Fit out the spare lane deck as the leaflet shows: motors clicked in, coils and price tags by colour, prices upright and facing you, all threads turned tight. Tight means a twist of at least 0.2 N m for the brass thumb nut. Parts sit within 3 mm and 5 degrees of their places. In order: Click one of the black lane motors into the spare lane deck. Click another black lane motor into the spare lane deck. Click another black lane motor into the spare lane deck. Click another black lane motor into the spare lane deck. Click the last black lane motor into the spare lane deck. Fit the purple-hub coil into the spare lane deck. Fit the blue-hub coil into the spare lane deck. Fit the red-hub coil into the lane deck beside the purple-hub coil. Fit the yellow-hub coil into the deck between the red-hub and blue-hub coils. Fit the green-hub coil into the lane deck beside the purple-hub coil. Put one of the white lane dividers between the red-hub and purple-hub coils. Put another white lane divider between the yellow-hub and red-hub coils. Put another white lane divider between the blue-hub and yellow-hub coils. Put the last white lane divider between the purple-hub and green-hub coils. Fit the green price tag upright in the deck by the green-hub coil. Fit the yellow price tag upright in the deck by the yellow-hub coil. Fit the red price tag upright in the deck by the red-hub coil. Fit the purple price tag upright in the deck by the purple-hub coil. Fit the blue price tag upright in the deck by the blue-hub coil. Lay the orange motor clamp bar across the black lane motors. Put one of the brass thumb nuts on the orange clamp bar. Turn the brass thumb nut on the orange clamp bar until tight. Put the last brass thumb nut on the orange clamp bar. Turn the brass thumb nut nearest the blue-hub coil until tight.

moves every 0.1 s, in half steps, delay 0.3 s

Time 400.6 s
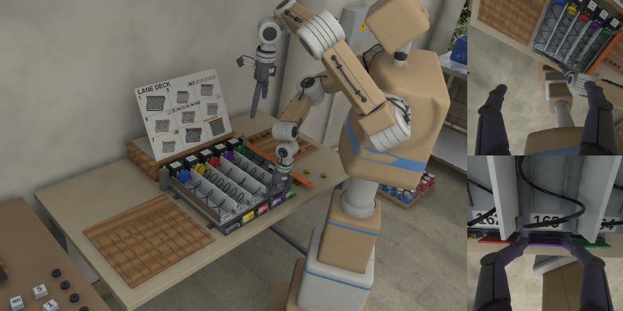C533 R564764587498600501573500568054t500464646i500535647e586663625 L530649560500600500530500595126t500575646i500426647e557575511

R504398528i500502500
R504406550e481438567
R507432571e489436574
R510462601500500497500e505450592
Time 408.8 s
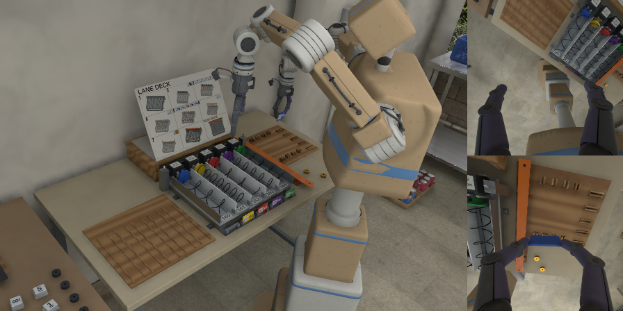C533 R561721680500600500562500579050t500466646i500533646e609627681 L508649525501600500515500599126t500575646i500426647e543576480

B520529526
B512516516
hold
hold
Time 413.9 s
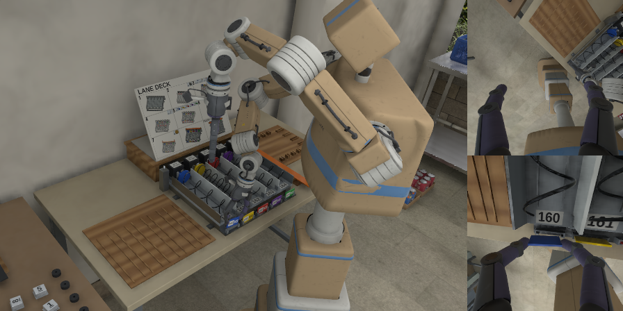C533 R520760547484598487571521567050t500466646i500533646e530662603 L497649498500600500504500600126t500575646i500426647e536576458

R503498510502500499500
R507498509503500498500
R505502504510500490500
R500506497516500485500
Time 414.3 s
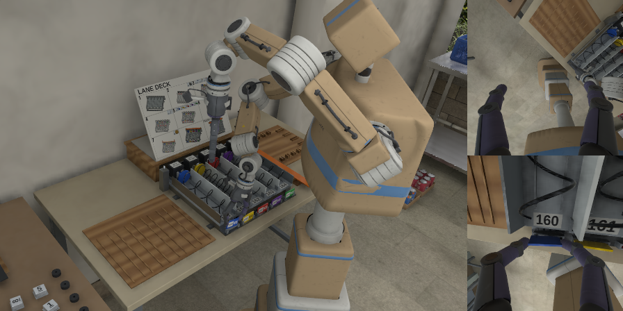C533 R520761548485598487571520567050t500466646i500533646e531662604 L497649498500600500504500600126t500575646i500426647e536576458

R497508492518500481500
R498508491518500481500
R499510493
R502508496505500496500
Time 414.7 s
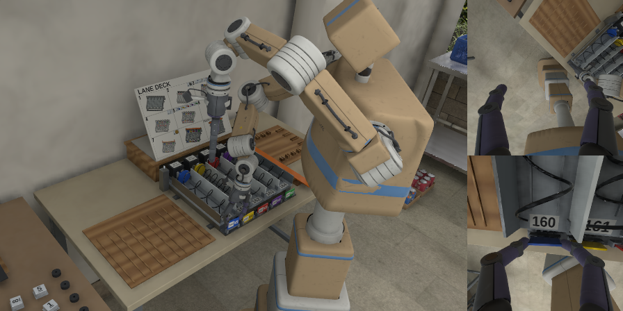C533 R520762548493600496572508569050t500466646i500533646e530662596 L496649498500600500504500600126t500575646i500426647e536576458

R503504500
R503500500
hold
R502498499
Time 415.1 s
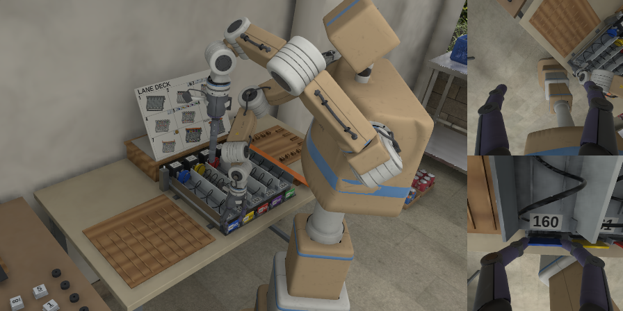C533 R520765547499600501573500569050t500466646i500533646e530662589 L497649498500600500504500600126t500575646i500426647e536576458

hold
hold
hold
hold
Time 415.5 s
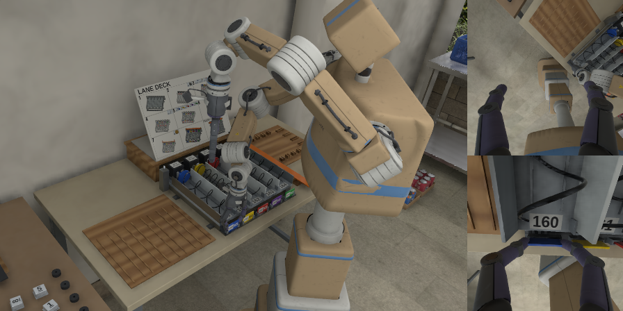C533 R520765547499600501573500569050t500466646i500533646e530662589 L497649498500600500504500600126t500575646i500426647e536576458

hold
Rt500512498i500484497
R503496500t500503500i500496500
Rt500498500i500501500
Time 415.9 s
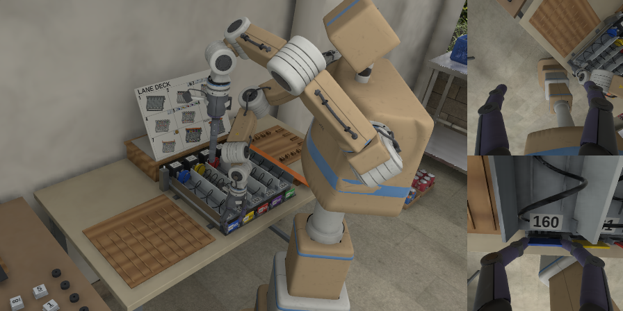C533 R520765547499600501573500569050t500466646i500533646e530662589 L497649498500600500504500600126t500575646i500426647e536576458

R503494500t500496500i500503500
R501476502t500495500i500505500
R501452502t500495500i500505500
R504426505500502500500t500498500
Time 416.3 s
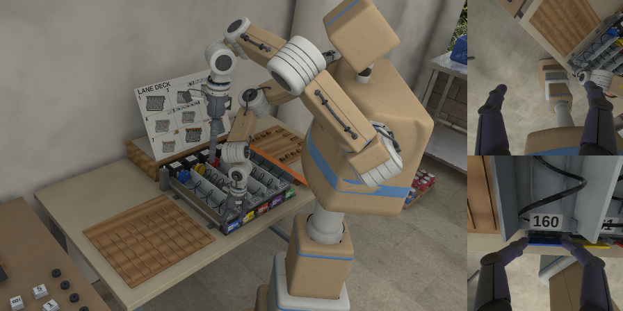C533 R520764547499600501573500569055t500463646i500535647e530662589 L497649498500600500504500600126t500575646i500426647e536576458

R505416506500504500500i500502500
R504440505
hold
R503494500
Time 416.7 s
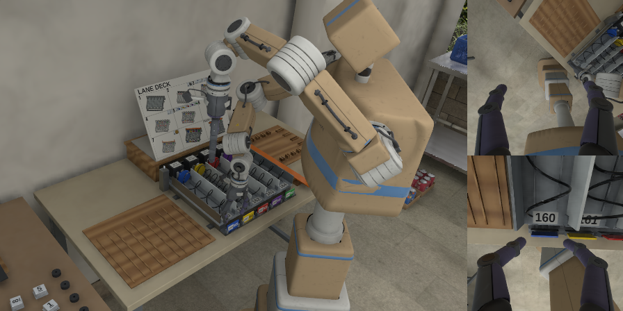C533 R520752548498600500574501568063t500460646i500539647e527656594 L497649498500600500504500600126t500575646i500426647e536576458

hold
Rt500501500i500499500
R507482515500510500500t500512500i500488500
R513456540500522500500e491466540
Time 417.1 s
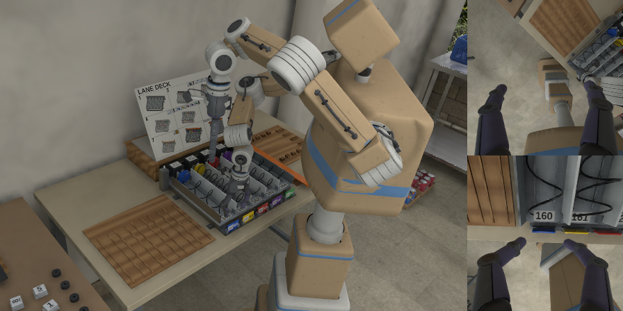C533 R520748548499600501574501567063t500460646i500539647e526654594 L497649498500600500504500600126t500575646i500426647e536576458

R523450566500536500500t500512500i500488500e489452564
R530464588500548500500t500512500i500488500e497456578
R539484599500556497500t500509500e511476590
R540492601500558497500t500505499i500492498
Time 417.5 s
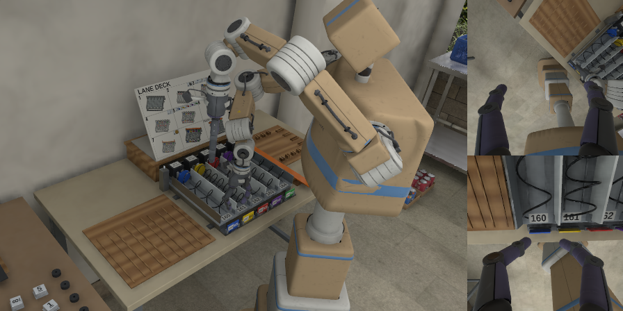C533 R522742555498600501583501556041t500471646i500529647e525648602 L496649498500600500504500600126t500575646i500426647e535575458

R541494599500560497500t500504500i500495500
R545494597500560500500t500505498i500493498
R549494596500562500500t500511496i500486495
R550496591500560500500t500502499i500497499
